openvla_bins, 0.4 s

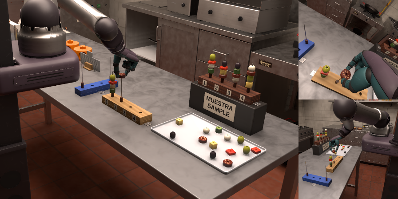R -104 -101 1453, -18 82 54, 76 -23 61, 14, tips 15 26 124, 15 65 125, 7 45 63, -10 42 56, -22 42 51. Base. Camera 657, 5 -91 -41

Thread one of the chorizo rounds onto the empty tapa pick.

126 158 142 128 128 128 0 128 128 128 128 128 128 128 128 128 128 128 128 128 128 128 128 128 128
